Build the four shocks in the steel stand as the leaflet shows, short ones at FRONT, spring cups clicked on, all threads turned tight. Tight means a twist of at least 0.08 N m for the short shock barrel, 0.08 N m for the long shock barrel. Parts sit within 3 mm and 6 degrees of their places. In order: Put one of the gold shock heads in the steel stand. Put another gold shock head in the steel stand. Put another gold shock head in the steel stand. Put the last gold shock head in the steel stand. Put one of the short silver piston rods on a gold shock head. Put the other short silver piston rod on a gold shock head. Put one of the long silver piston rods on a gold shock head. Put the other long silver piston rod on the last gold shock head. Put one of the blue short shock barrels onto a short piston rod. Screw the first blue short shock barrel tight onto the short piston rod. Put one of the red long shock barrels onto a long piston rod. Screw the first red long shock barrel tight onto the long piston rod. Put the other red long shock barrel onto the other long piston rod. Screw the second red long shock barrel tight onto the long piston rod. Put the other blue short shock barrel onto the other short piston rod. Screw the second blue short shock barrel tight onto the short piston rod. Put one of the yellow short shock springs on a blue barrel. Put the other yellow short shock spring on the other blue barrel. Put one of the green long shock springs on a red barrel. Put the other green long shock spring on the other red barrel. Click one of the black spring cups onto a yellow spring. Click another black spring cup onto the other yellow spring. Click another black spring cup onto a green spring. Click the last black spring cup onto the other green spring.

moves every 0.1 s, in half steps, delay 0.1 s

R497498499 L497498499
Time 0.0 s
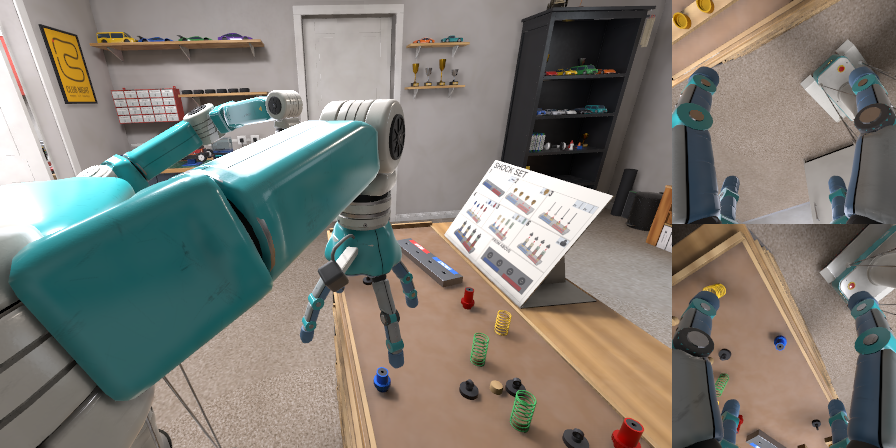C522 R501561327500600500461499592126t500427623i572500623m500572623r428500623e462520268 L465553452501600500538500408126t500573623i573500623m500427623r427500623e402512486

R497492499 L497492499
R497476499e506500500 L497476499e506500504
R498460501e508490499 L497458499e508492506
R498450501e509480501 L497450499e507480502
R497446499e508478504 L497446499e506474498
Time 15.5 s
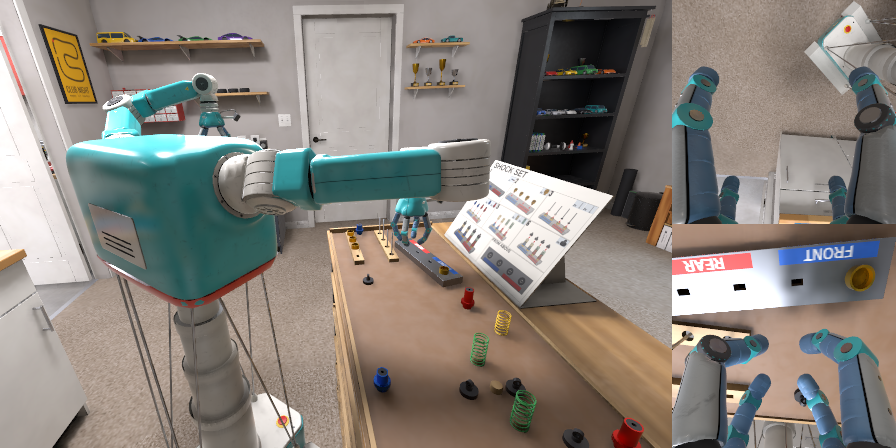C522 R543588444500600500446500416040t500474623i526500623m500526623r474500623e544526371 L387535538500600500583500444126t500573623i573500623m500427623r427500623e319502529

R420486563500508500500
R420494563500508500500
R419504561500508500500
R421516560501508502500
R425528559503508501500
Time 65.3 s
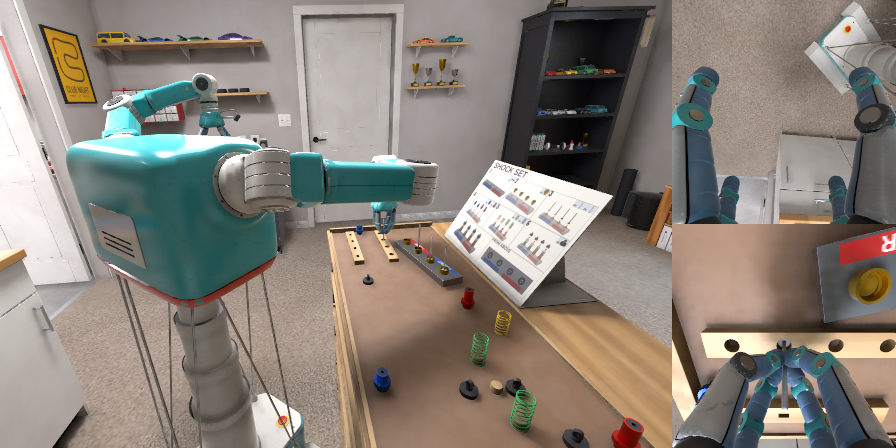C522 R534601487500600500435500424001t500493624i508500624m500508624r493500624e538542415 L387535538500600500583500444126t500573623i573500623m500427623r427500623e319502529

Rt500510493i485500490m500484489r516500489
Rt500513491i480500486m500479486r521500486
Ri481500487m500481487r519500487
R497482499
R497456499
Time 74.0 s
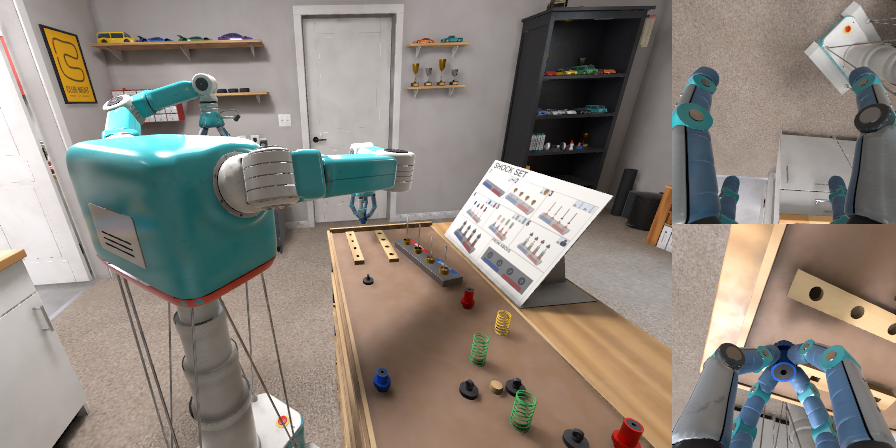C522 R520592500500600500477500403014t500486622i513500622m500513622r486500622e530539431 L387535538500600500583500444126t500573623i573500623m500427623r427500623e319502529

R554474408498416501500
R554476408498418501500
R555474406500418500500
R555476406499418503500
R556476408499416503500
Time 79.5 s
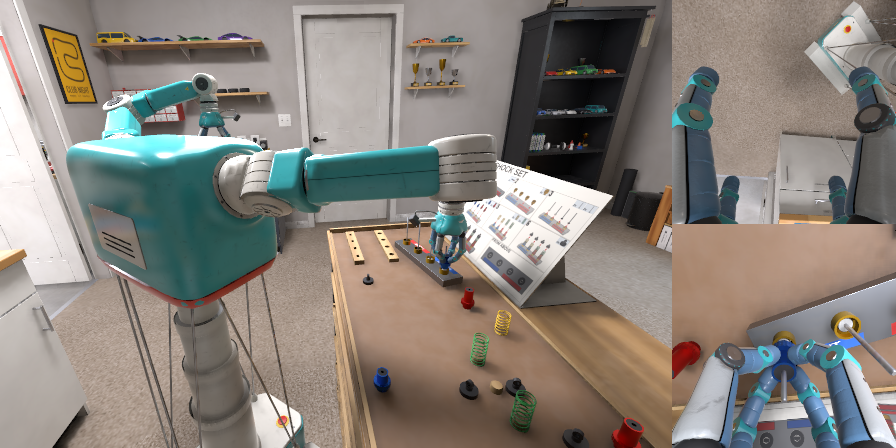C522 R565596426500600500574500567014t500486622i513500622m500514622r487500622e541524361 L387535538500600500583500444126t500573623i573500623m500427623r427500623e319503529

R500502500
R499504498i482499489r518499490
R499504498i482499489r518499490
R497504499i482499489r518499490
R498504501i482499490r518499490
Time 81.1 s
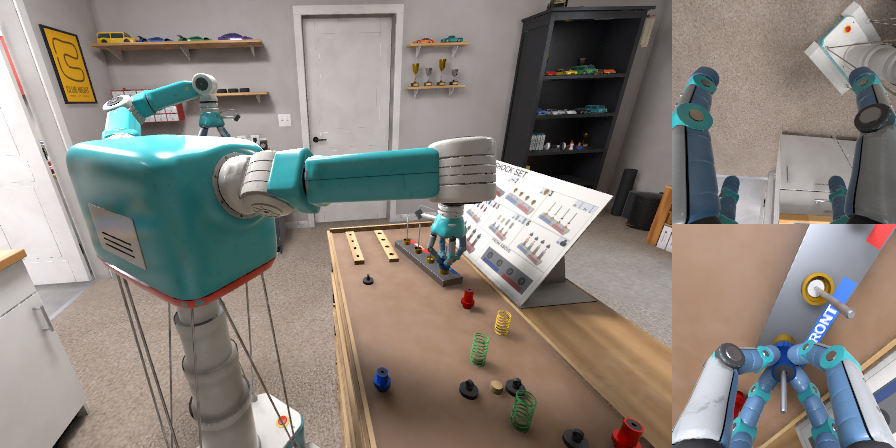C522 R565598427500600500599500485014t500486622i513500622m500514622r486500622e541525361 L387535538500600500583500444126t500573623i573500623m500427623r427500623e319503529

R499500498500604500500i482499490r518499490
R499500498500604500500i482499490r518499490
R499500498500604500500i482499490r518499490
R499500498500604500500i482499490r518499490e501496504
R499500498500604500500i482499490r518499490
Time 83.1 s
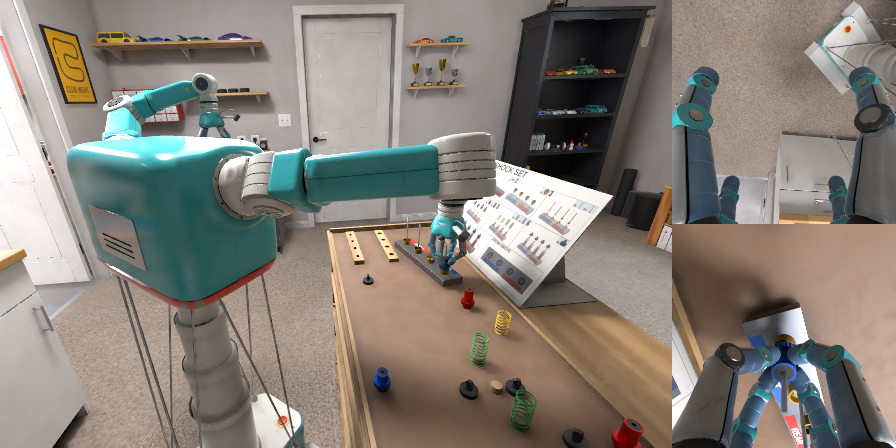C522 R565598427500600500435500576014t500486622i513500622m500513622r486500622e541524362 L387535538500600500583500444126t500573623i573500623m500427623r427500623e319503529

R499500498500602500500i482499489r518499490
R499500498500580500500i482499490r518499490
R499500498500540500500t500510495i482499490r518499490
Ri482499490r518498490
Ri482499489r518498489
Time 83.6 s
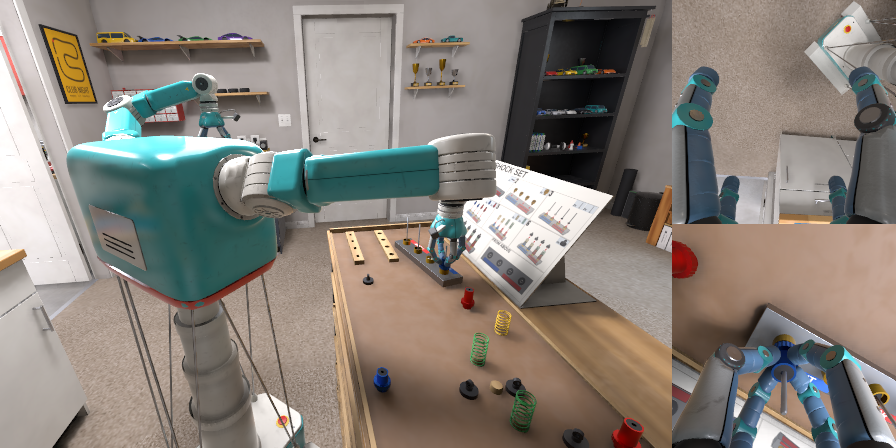C522 R565598427500600500495500600014t500486622i513500622m500514622r486500622e541524362 L387535537500600500583500444126t500573623i573500623m500427623r427500623e319503529

Ri482498489r518498489
R499500498500496500500t500505497i490499495m500492496r510499495
R499500498500494500500t500501500i499500500m500499500r500500501
R499500498500488500500t500499500i501500500m500501500r499500500
R499500498500480500500t500497500i503500500m500503500r498500500
R499500498500458500500t500496500i503500500m500504500r497500500
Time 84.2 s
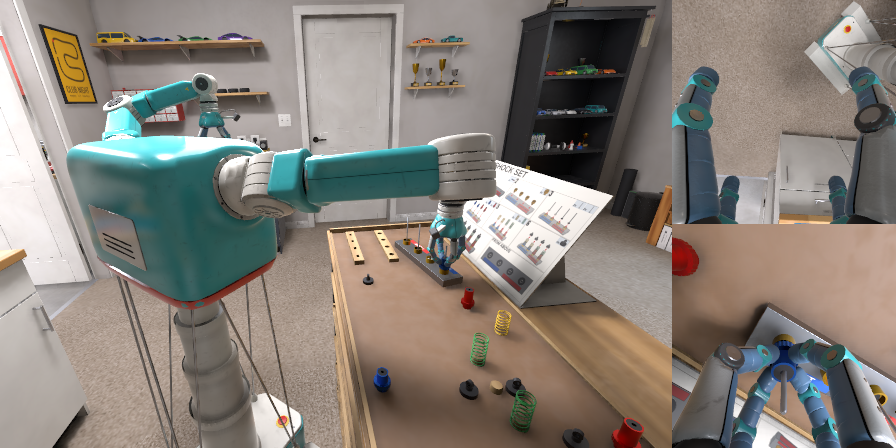C522 R565598427500600500491500600016t500485622i515500623m500515622r485500623e541524362 L387535537500600500583500444126t500573623i573500623m500427623r427500623e319503529

R500500500500424500500t500497500i503500500r497500500
R500498500500402500500m500502500
R499496498500394500500t500499500i503500500m500502500r497500500e501496502
R499496498500392500500t500498500
R500496500500394500500t500498501i502500501m500502501
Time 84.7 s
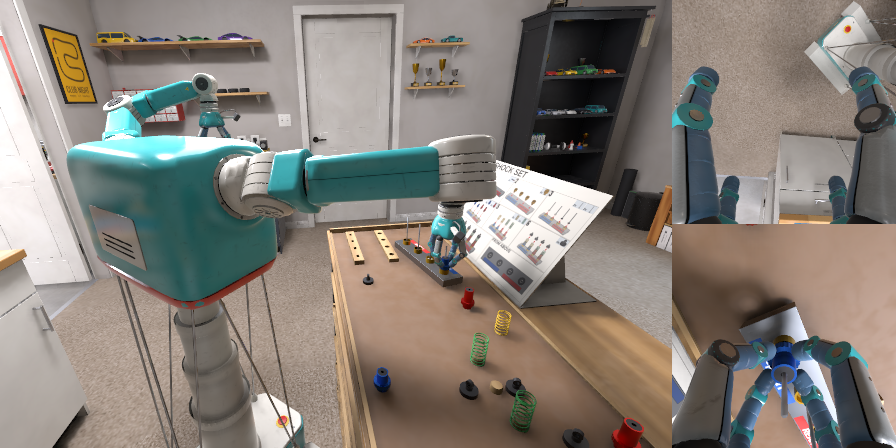C522 R565599426500600500429500570024t500481622i518500622m500519622r482500623e541524362 L387535538500600500583500444126t500573623i573500623m500427623r427500623e319503529

R500498500500394500500i502500501m500502501r498500501
R500496500500392500500
R499498498500392500500r499500500
R497498499500394500500
R499498498500394500500
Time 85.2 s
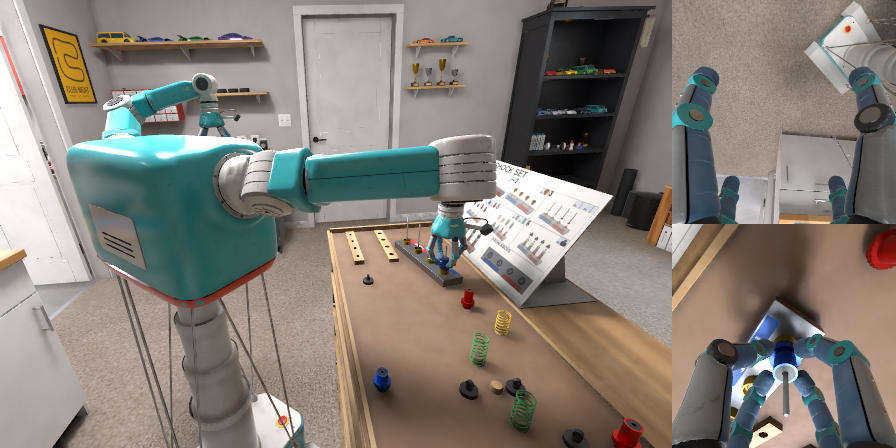C522 R565598427500600500402500478028t500479623i521500623m500521623r479500623e541525361 L387535538500600500583500444126t500573623i573500623m500427623r427500623e319503529

R499498498500392500500
R499498498500394500500
R498498501500394500500e501498502
R498498501500392500500
R500496500500392500500
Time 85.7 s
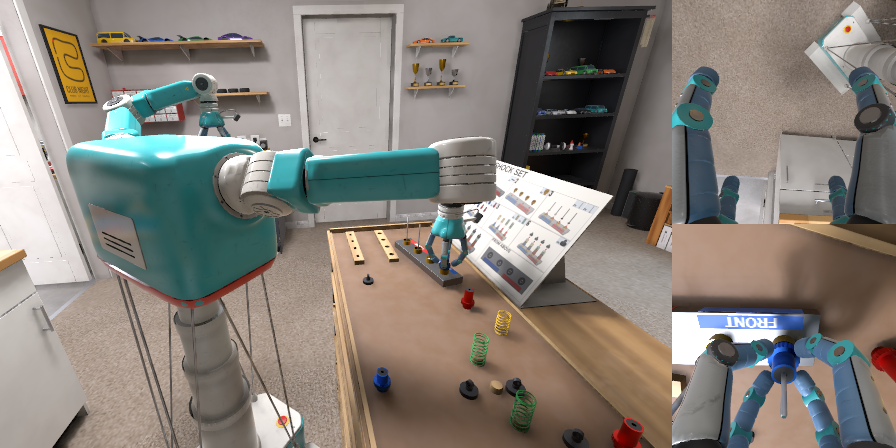C522 R565598427500600500464500407028t500479623i521500623m500521623r479500623e541525361 L387535537500600500583500444126t500573623i573500623m500427623r427500623e319503529

R499498498500394500500
R499498498500394500500
R499498498500392500500
R499496498500392500500
R499496498500392500500
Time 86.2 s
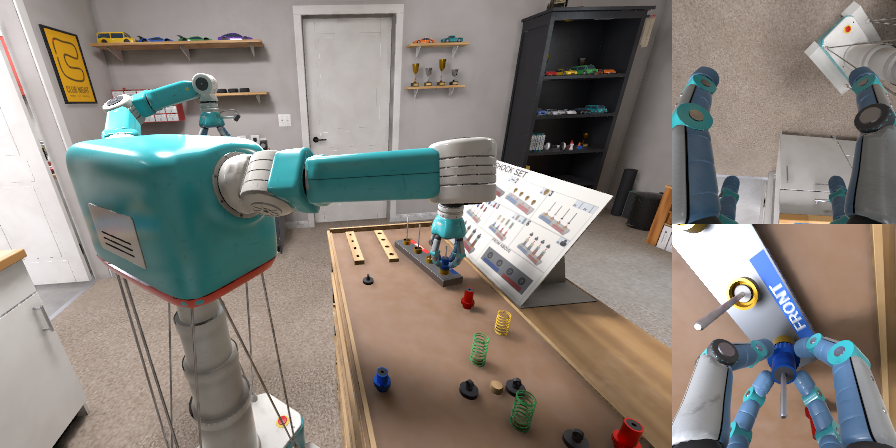C522 R565598427500600500559500419028t500479623i521500623m500521623r479500623e541525361 L387535538500600500583500444126t500573623i573500623m500427623r427500623e319502529

R499498498500394500500e501498502
R500498500500394500500
R500498500500392500500
R497498499500392500500
R497498499500394500500
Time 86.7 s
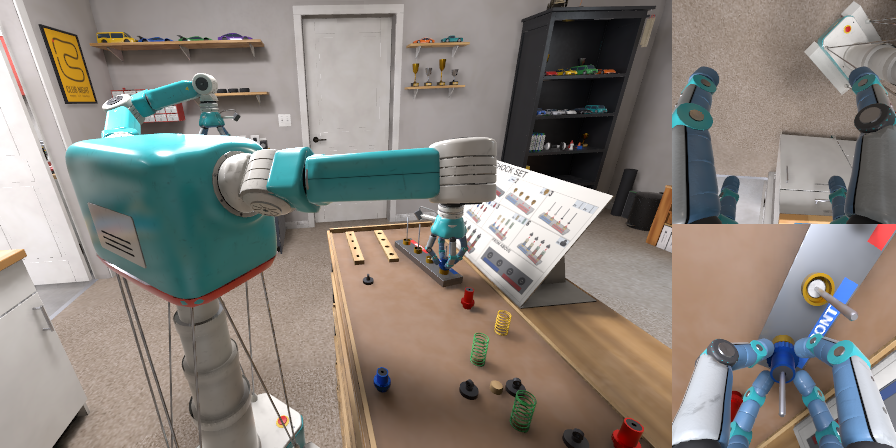C522 R565598427500600500600500507028t500479623i521500623m500521623r479500623e541525361 L387535538500600500583500444126t500573623i573500623m500427623r427500623e319502529

R499496498498396501500
R500496500498394501500
R500498500500416500500
R499498498500460500500
hold
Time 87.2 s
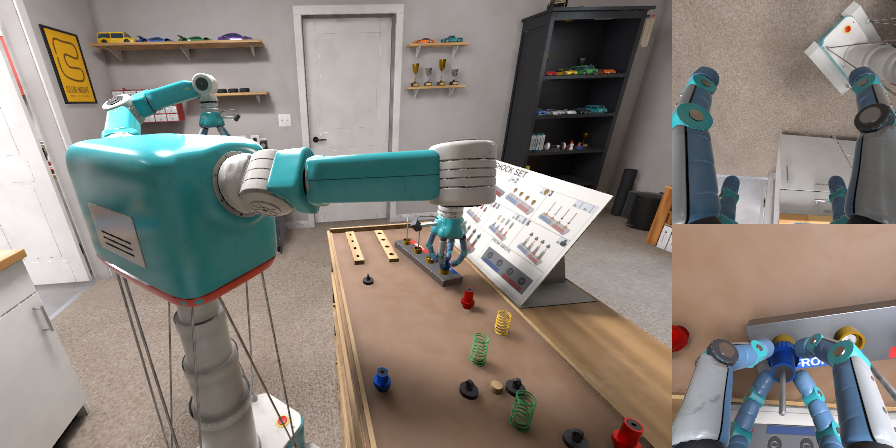C522 R565598427500600500554500584028t500479623i521500623m500521623r479500623e541526361 L387535538500600500583500444126t500573623i573500623m500427623r427500623e319502529

hold
hold
R500498500500504500500t500505500i495500500m500495500r504500500
R500498500500508500500
R499498498500514500500t500505500i494500500m500495500r504500500
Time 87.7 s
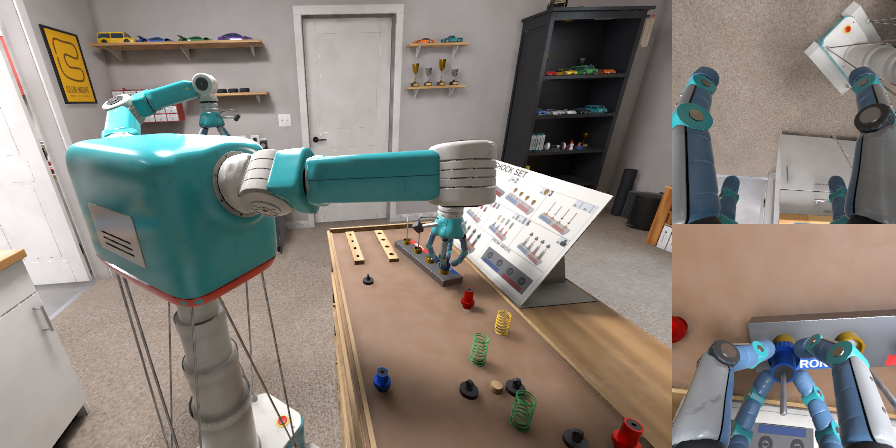C522 R565598427500600500552500585024t500482623i519500623m500519623r480500623e541526361 L387535538500600500583500444126t500573623i573500623m500427623r427500623e319502529

R499498498502526499500t500503500m500496500r505500500e498490501
R499498498502558499500t500504498i494500497m500495498r505500498
R499498498500588500500t500508496i488500494m500488494r511500495
R499498498500604500500t500513493i482500490m500482490r516500491
R499498498500608500500t500509496i486500493m500486493r512500494
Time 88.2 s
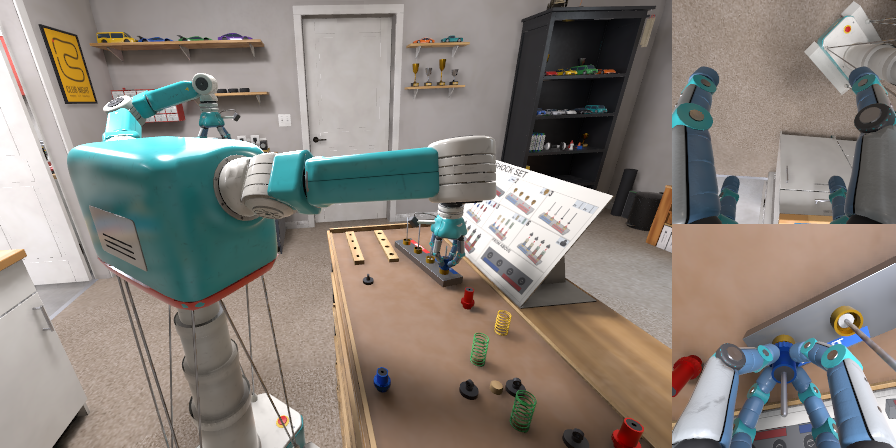C522 R565598427500600500587500549016t500486623i515500623m500516623r484500623e541525361 L387535538500600500583500444126t500573623i573500623m500427623r427500623e319503529

R499498498500608500500t500509495i485500492m500485492r514500493
R499498498500606500500t500508496i486500493m500486493r513500494
R499498498500606500500
R497498499500608500500
R498498501500608500500
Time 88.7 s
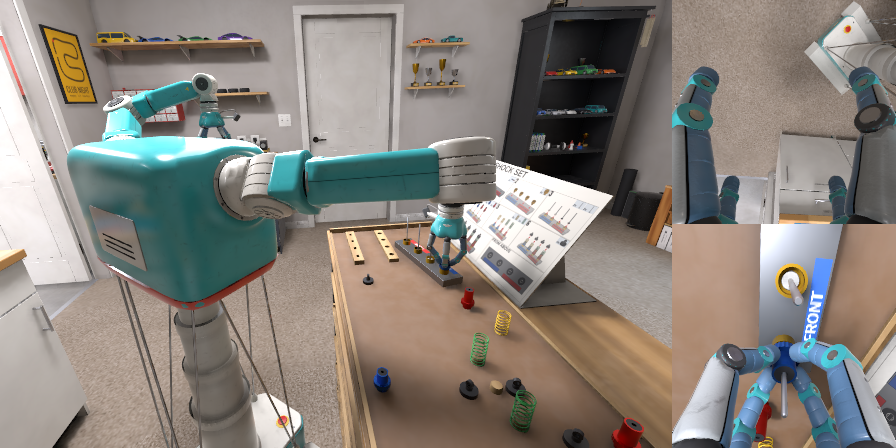C522 R565598426500600500588500453016t500486623i515500623m500515623r484500623e541525361 L387535538500600500583500444126t500573623i573500623m500427623r427500623e319503529

R500498500500606500500t500509495i485500492m500485492r514500492
R500498500502606499500t500509496i486500493m500486493r513500493
R499498498502606499500e500494500
R499498498500606500500
R500498500500608500500
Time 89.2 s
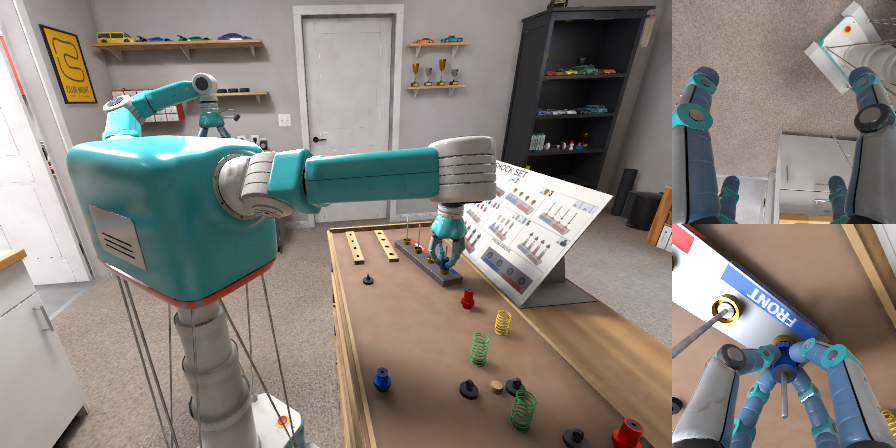C522 R565598426500600500509500400016t500486623i515500623m500515623r484500623e541525361 L387535537500600500583500444126t500573623i573500623m500427623r427500623e319503529

R498498501500608500500t500508496r512500494
R500498500500608500500t500509495r513500493
R500498500499606498500t500508496i487500493m500487493r512500494
R500498500499606498500
R500498500502606499500t500509495i485500492m500485492r513500493
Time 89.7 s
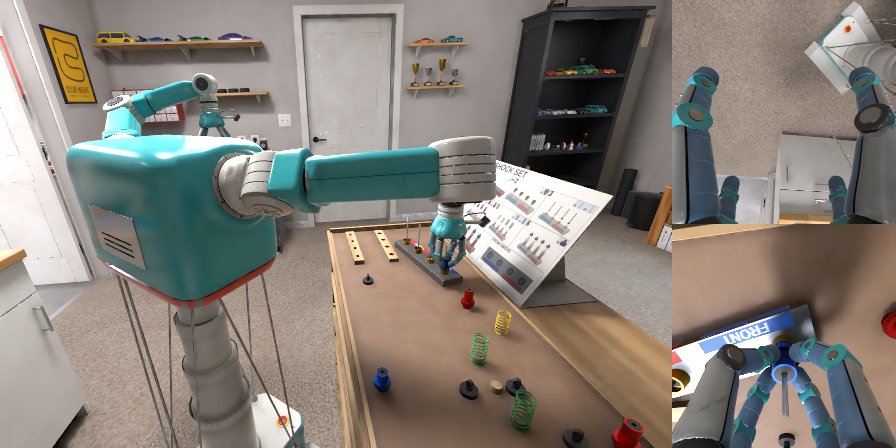C522 R565598427500600500421500439016t500486623i515500623m500516623r484500623e541525362 L387535537500600500583500444126t500573623i573500623m500427623r427500623e319503529

R499498498502608499500t500508496i487500493m500487493r512500494
R499498498500608500500i486500492m500486492r513500493e501494502
R500498500500606500500t500509495i485500492
R500498500499606498500t500508496i486500493m500486493r512500494
R499498498499606498500
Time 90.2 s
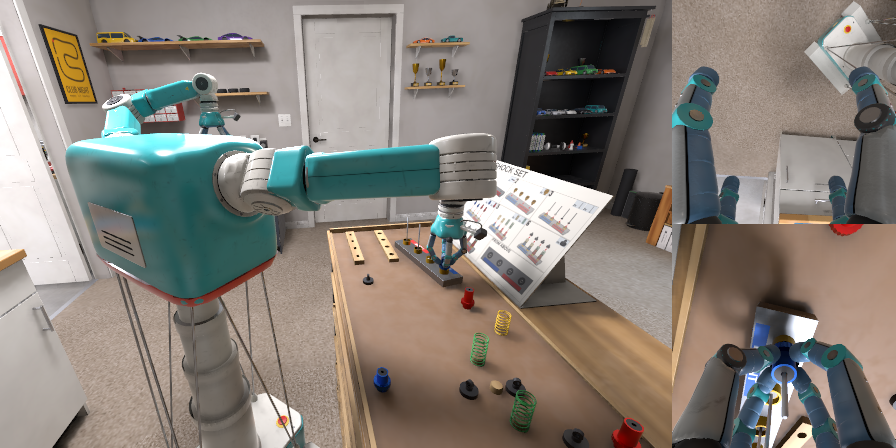C522 R565598427500600500406500534016t500486623i515500623m500516623r484500623e541524362 L387535538500600500583500444126t500573623i573500623m500427623r427500623e319502529

R499498498500608500500t500509495i485500492m500485492r514500493
R499498498500608500500i486500493m500486493r513500494
R499498498500608500500i485500492m500485492r514500493
R499498498500600500500i486500493m500486493r513500494
R499498498500562500500
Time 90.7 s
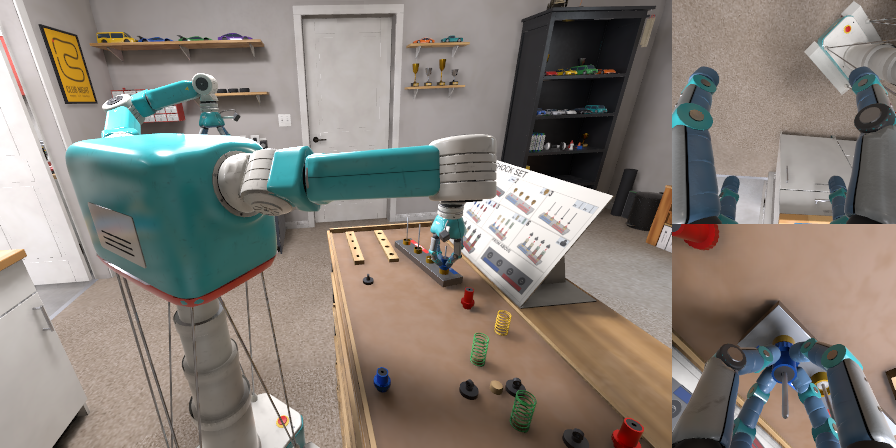C522 R565599427500600500477500597016t500486623i515500623m500516623r484500623e541524362 L387535538500600500583500444126t500573623i573500623m500427623r427500623e318502529

R499498498500522500500
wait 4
R499500498
hold
Ri485500492m500485492r514500492
Rt500510495i483500491m500483491r515500492
Rt500512493i481500489m500481489r517500490
Rr518500490
R499500498500498500500t500508496i486500493m500486493r513500493
R499500498500494500500t500499499i497500498m500497498r503500498
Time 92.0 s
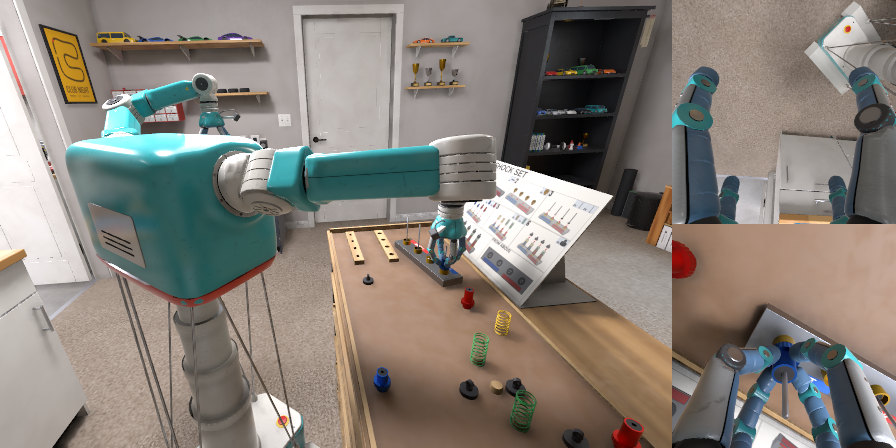C522 R565599427500600500495500600016t500486622i516500623m500516623r484500623e541524361 L387535538500600500583500444126t500573623i573500623m500427623r427500623e318502529

R499500498500486500500t500493501i505500500m500505500r495500500
R499500498500472500500t500492501i506500500m500506500r494500501
R500498500499442498500i507500501m500507501r494500501e499494504
R500498500499412498500t500498500i504500500
R499496498500398500500i501500500m500501500r499500500
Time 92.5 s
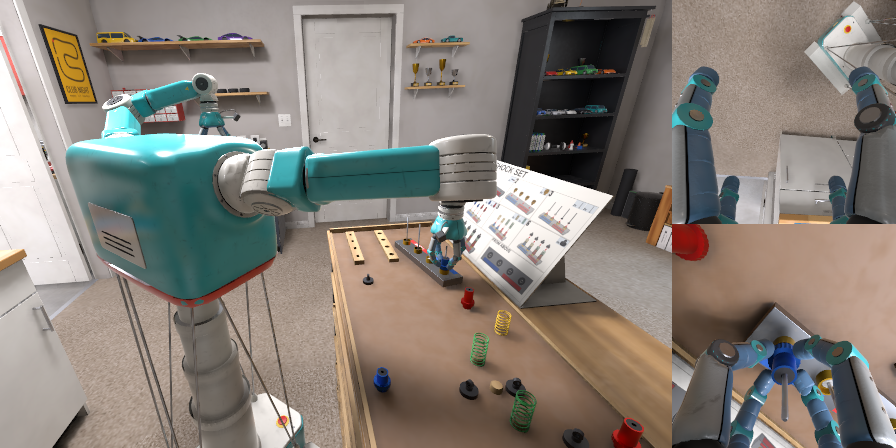C522 R565599426500600500470500595028t500479623i520500623m500520623r480500623e541524362 L387535537500600500583500444126t500573623i573500623m500427623r427500623e319503529

R499496498498394501500
R499498498498394501500
R500496500500394500500
R500496500500394500500
R499498498500394500500
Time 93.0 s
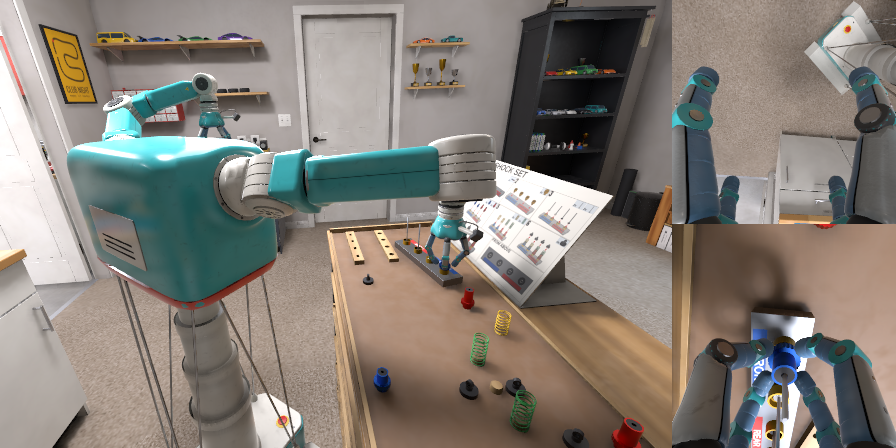C522 R565599426500600500404500528030t500479623i521500623m500522623r479500623e541524362 L387535538500600500583500444126t500573623i573500623m500427623r427500623e319503529

R497498499500394500500
R499498498500394500500
R500498500500394500500
R500498500500392500500
R499498498500392500500e501494502
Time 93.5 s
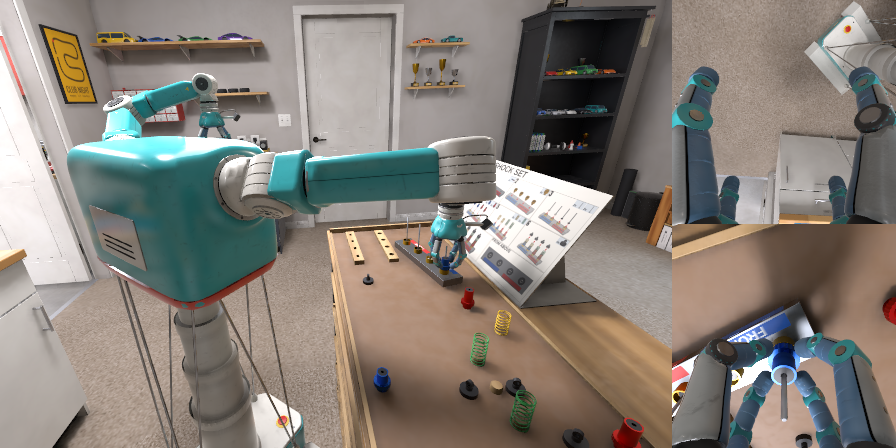C522 R565599426500600500424500435030t500479623i521500623m500522623r479500623e541525361 L387535538500600500583500444126t500573623i573500623m500427623r427500623e319503529

R499498498500394500500
R499496498500394500500
R497498499500394500500
R499498498500394500500
R500498500500394500500
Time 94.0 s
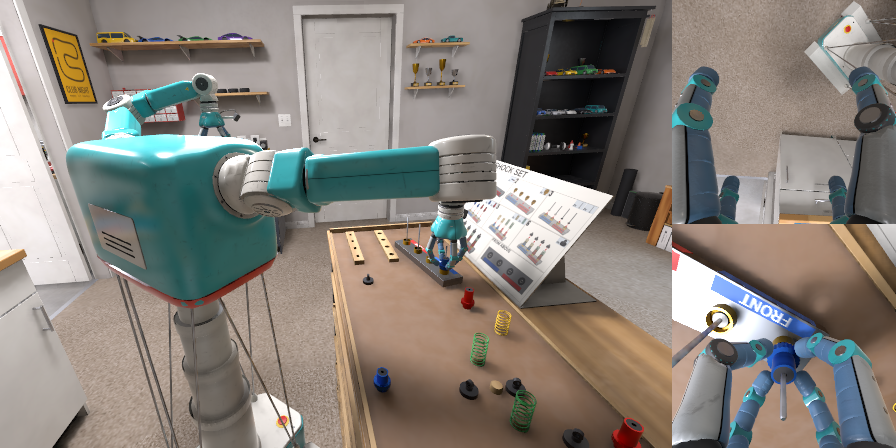C522 R565599426500600500513500401030t500479623i521500623m500522623r479500623e541525361 L387535538500600500583500444126t500573623i573500623m500427623r427500623e319503529

R500496500500394500500
R500496500500392500500
R499498498498394501500
R497498499498394501500
R497498499500394500500
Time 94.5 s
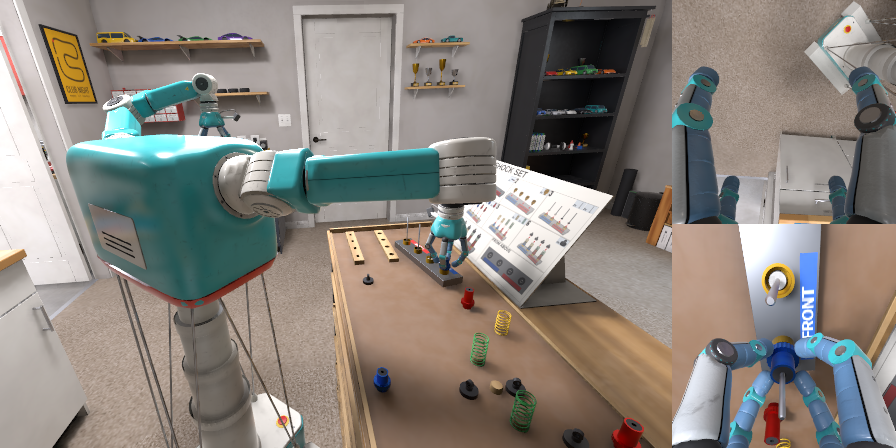C522 R565599426500600500590500457030t500479623i521500623m500522623r479500623e541525361 L387535538500600500583500444126t500573623i573500623m500427623r427500623e319503529

R499498498500394500500
R499496498500392500500
R500498500500394500500e501498502
R500498500500394500500
R500498500498400501500
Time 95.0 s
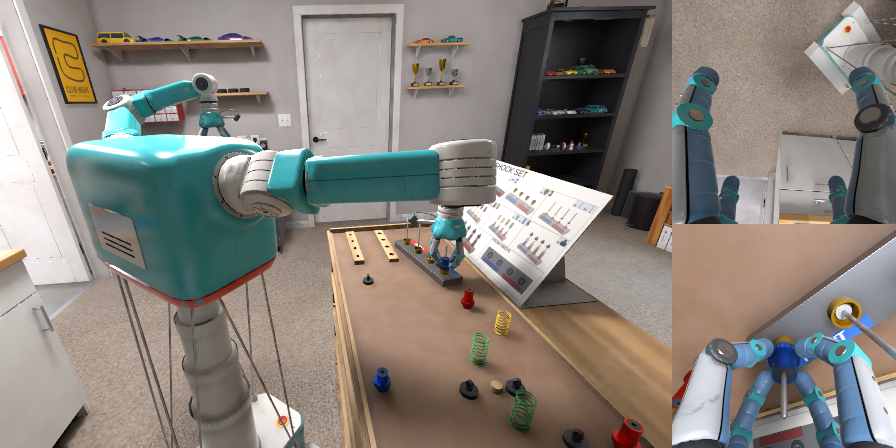C522 R565599426500600500585499552030t500479623i521500623m500522623r479500623e541526361 L387535537500600500583500444126t500573623i573500623m500427623r427500623e319502529

R497498499498436501500
hold
hold
hold
R499498498500504500500t500505500i496500500m500495500r505500500
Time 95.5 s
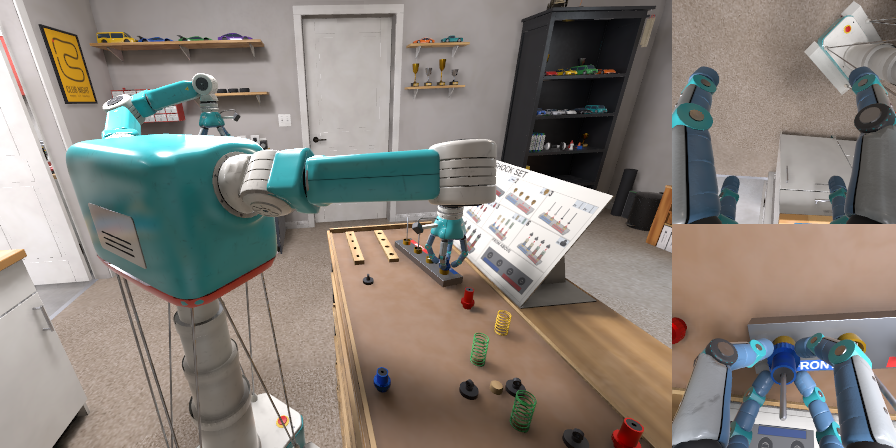C522 R565599426500600500551500586030t500479623i521500623m500522623r479500623e541526361 L387535538500600500583500444126t500573623i573500623m500427623r427500623e319502529

R499498498500508500500
R500496500500514500500t500505500i495500500m500495500r505500500
R500496500502526499500t500501500i495500500m500499500r505500500
R500498500502558499500t500503499i496500499m500495498r505500498
R499500498500588500500t500507497i491500496m500489496r511500495
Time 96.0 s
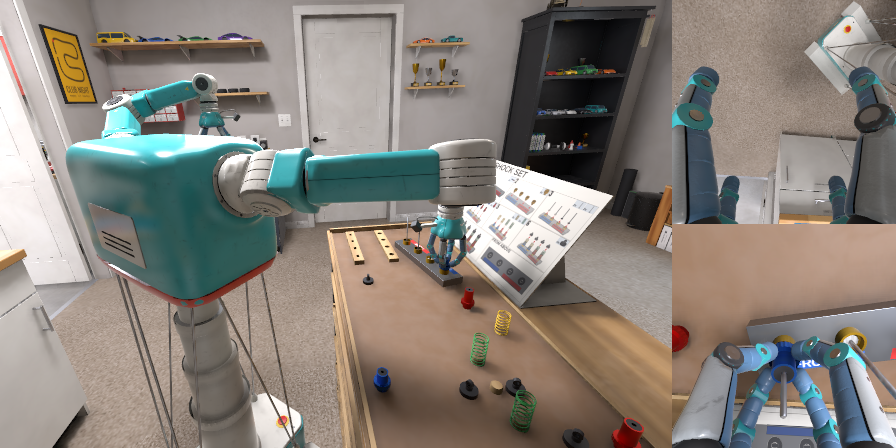C522 R565599427500600500561500579021t500483623i517500623m500517623r483500624e541526361 L387535538500600500583500444126t500573623i573500623m500427623r427500623e319502529

R499500498500604500500t500508497i490500495m500488495r511500495
R499500498500606500500t500508496i489500494r511500494e500496500
R499500498500606500500t500508496i488500493m500487493r513500493
R499500498500608500500t500509496i486500493m500486493r514500493
R499500498500608500500t500509495i485500492m500485492r515500492
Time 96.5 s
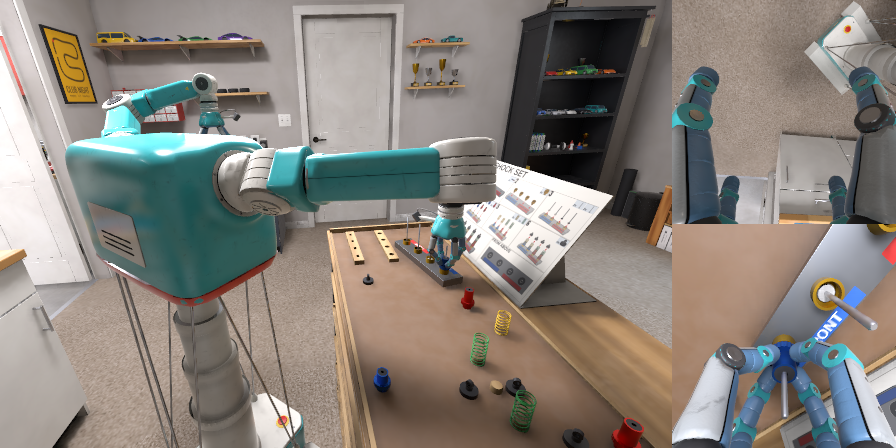C522 R565599426500600500600500500016t500486622i516500623m500515623r485500623e541525361 L387535538500600500583500444126t500573623i573500623m500427623r427500623e318502529

R499500498502606499500t500510495i484500491m500484491r516500491
R500500500502606499500t500511494i483500490m500482490r518500490
R500500500500606500500i481500489m500481489r519500489
R500500500500608500500e499492504
R500500500502606499500
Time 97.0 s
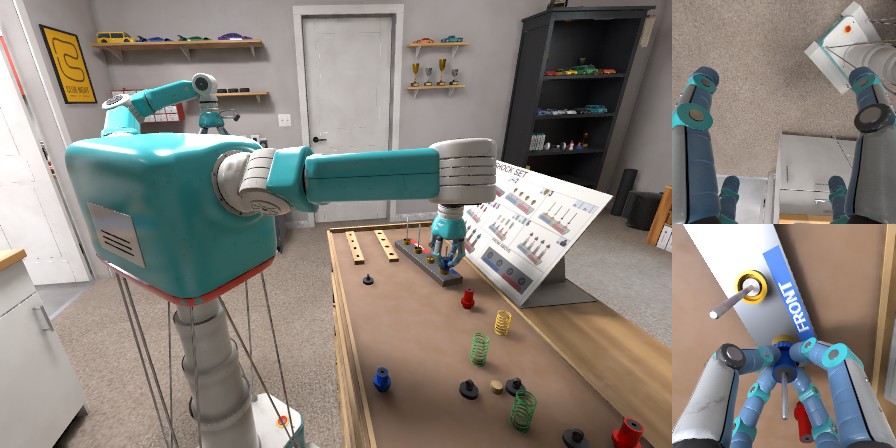C522 R565599426500600500554500416015t500486622i516500623m500515623r485500623e541526361 L387535537500600500583500444126t500573623i573500623m500427623r427500623e318502529

R500500500502606499500
R502500499502606499500
R502500499500608500500
R502500499500608500500
R502500499499608498500
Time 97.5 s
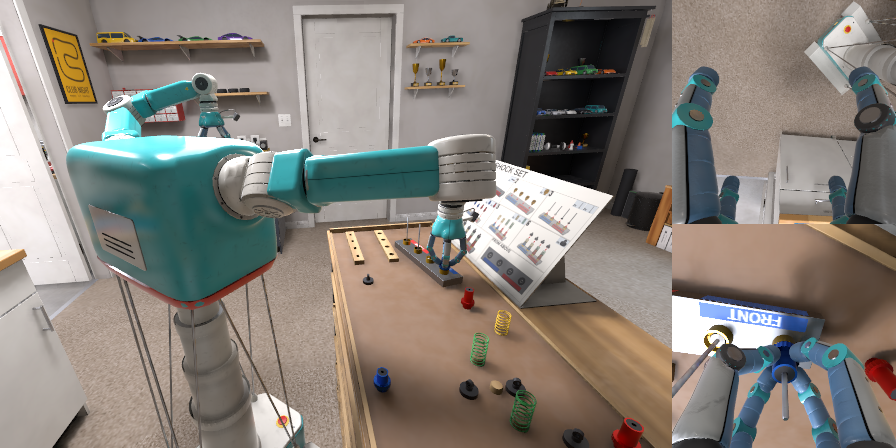C522 R565599426500600500459500409015t500486622i516500623m500515623r485500623e541524362 L387535537500600500583500444126t500573623i573500623m500427623r427500623e319503529

R501500497499606498500
R501500497501606497500
R501500497501606497500
R501500497500608500500
R501500497500608500500
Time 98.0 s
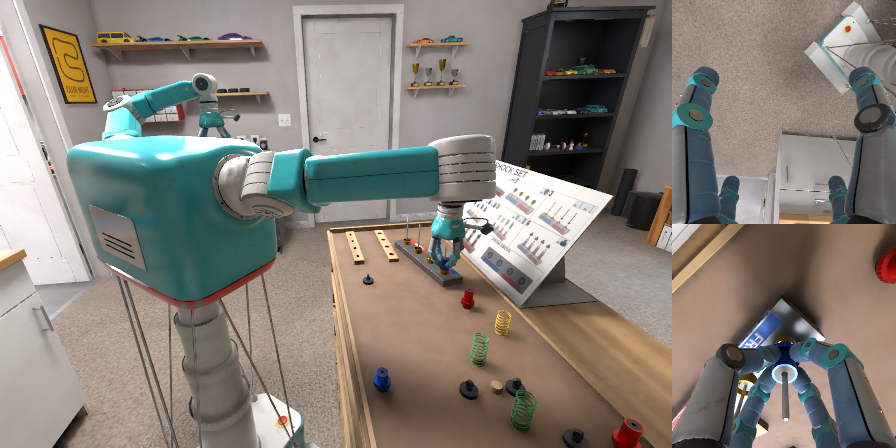C522 R565599427500600500401500485015t500486622i516500623m500515623r485500623e541525361 L387535538500600500583500444126t500573623i573500623m500427623r427500623e319503529

R501500497499608498500
R501500497499606498500
R501500497500606500500e501496504
R501500497500606500500
R499500498500606500500
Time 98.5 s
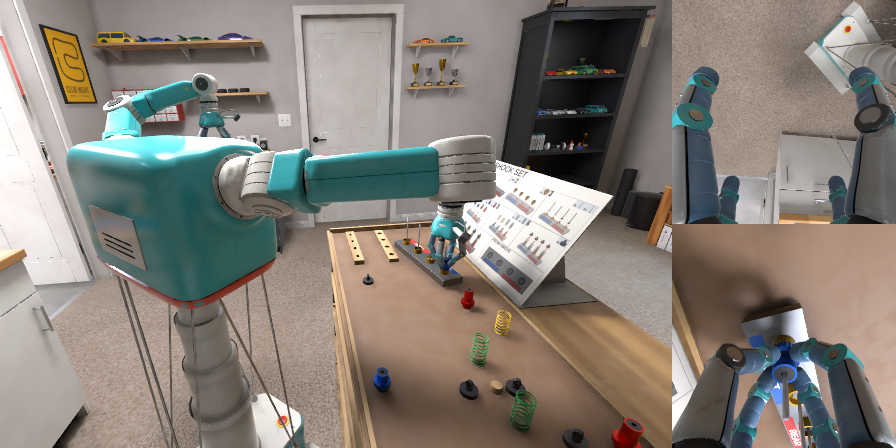C522 R565599427500600501434500575015t500486622i516500623m500515623r485500623e541524362 L387535538500600500583500444126t500573623i573500623m500427623r427500623e319503529

R499500498498600501500
R499500498498562501500
R499500498500522500500
hold
hold
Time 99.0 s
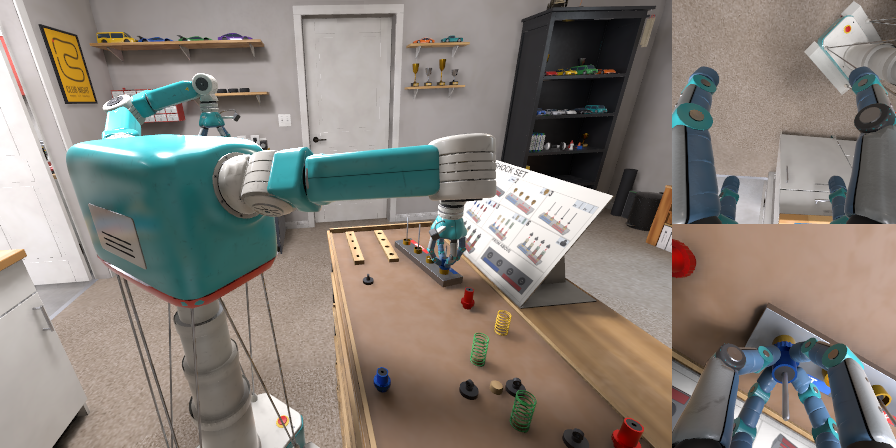C522 R565599427500600500495500600015t500486622i516500623m500515623r485500623e541524362 L387535538500600500583500444126t500573623i573500623m500427623r427500623e319503529

R499500498498496501500t500510495i483500491m500483491r517500491
R499500498498492501500t500503497i492500495m500492495r508500495
R499500498500484500500t500495500i502500499m500502499r497500499
R499500496500472500500t500493501i505500500m500506500r494500500
R499498498500442500500t500493501i506500501m500507501r493500501
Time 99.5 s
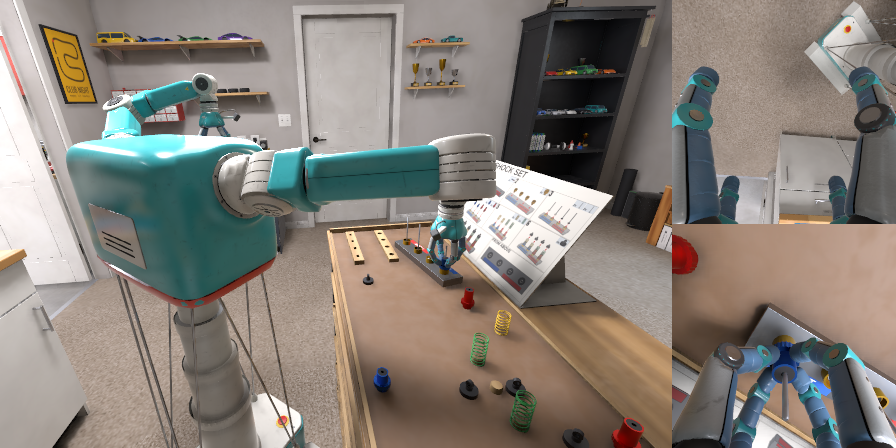C522 R565599427500600500490500599017t500485622i516500622m500515622r485500622e541524362 L387535538500600500583500444126t500573623i573500623m500427623r427500623e319503529

R500498500500412500500t500496501m500507502
R498498501500398500500i502500501m500503501
R497498499500396500500r499500500
R499496498500396500500m500499500
R500496500500396500500e501496502
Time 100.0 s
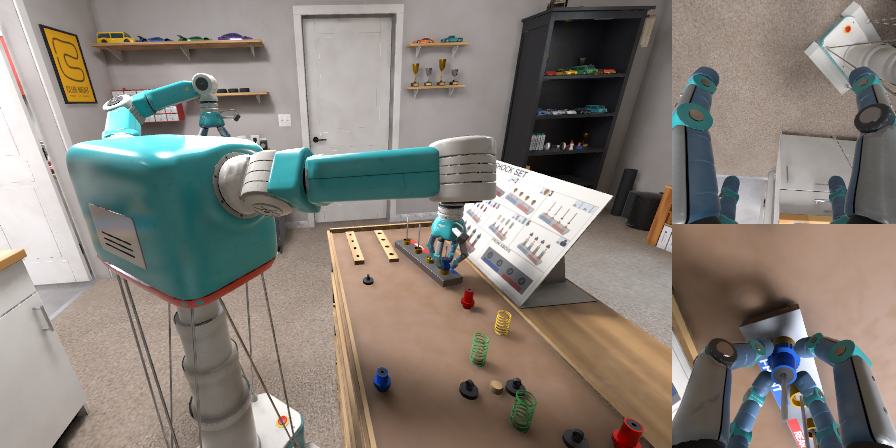C522 R565599426500600500423500564030t500478623i521500623m500522623r478500623e541525361 L387535538500600500583500444126t500573623i573500623m500427623r427500623e319503529

R500496500500394500500
R500498500500394500500
R499500498500394500500
R499498498500396500500
R497496499500396500500
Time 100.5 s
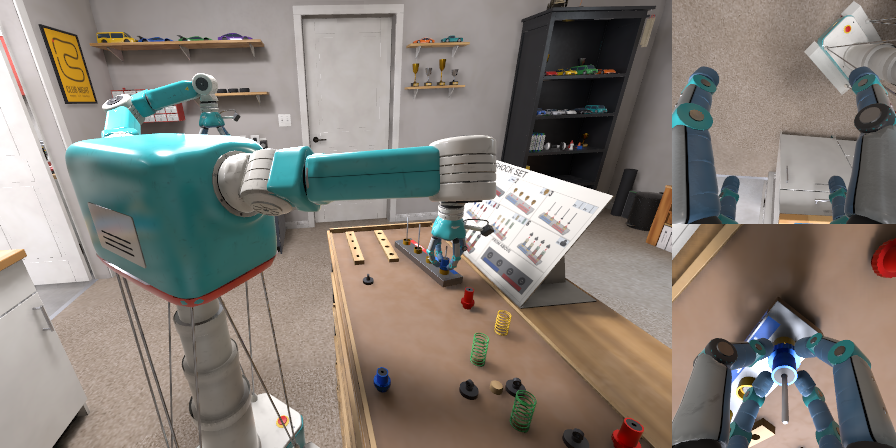C522 R565599426500600500404500472030t500478623i521500623m500521623r478500623e541525362 L387535538500600500583500444126t500573623i573500623m500427623r427500623e319502529

R497496499500396500500
R499498498500396500500
R500498500500396500500
R500498500500396500500
R499496498500396500500e498492501
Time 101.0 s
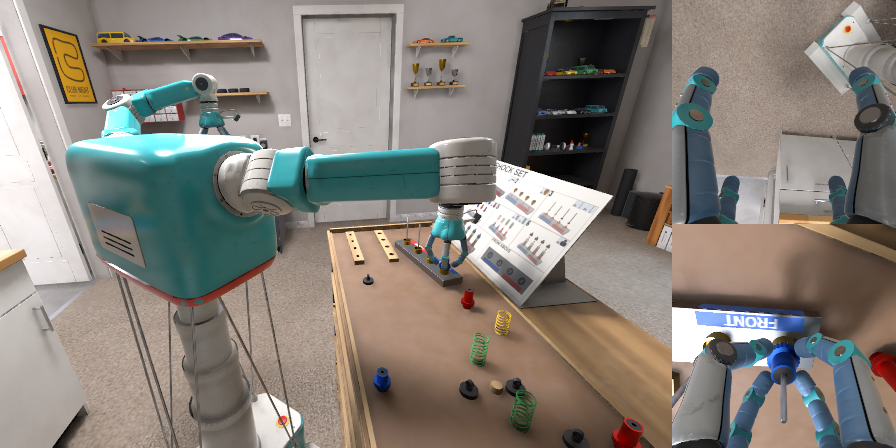C522 R565599426500600500470500405030t500478623i521500623m500521623r478500623e541525361 L387535538500600500583500444126t500573623i573500623m500427623r427500623e318502529

R499496498500396500500
R500496500500396500500
R499498498500396500500
R499500498501396502500
R500498500500396500500
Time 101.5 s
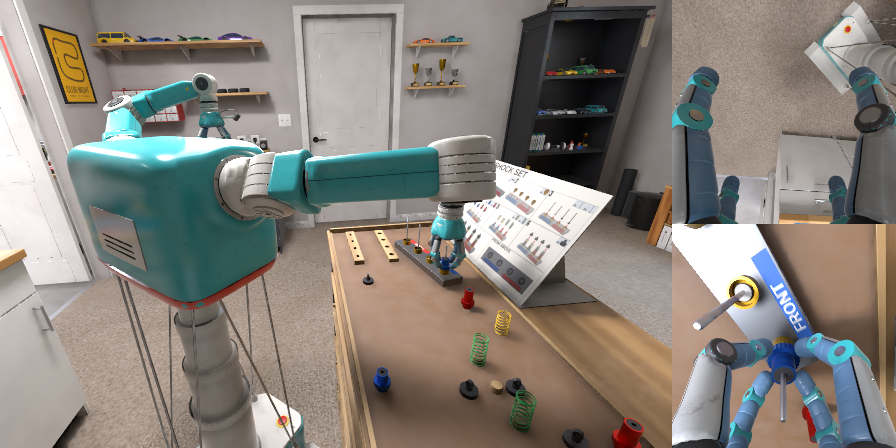C522 R565599426500600500561500421030t500478623i521500623m500521623r478500623e541525361 L387535538500600500583500444126t500573623i573500623m500427623r427500623e319503529

R500496500500394500500
R499498498500396500500
R499498498500404500500
R499498498500438500500
hold
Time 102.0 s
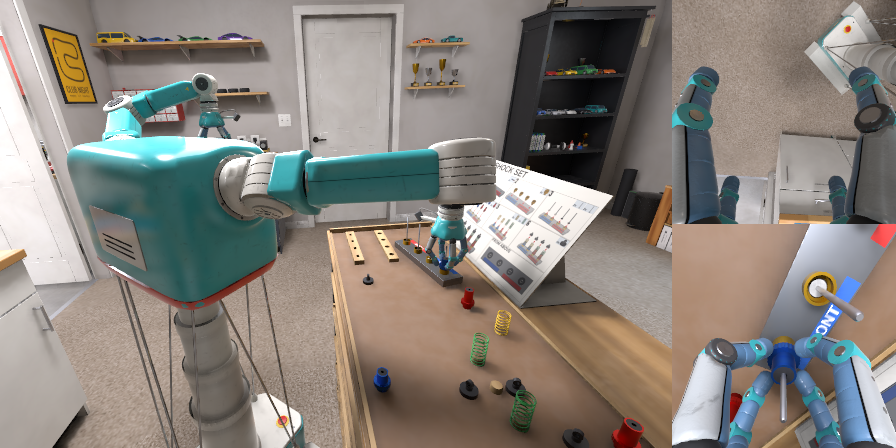C522 R565599426500600500600500504030t500478623i521500623m500521623r478500623e541526361 L387535537500600500583500444126t500573623i573500623m500427623r427500623e319503529

hold
hold
R498496501500504500500t500505500i495500500m500495500r504500500
R498496501500508500500
R499498498500514500500t500505500i495500500m500495500r504500500
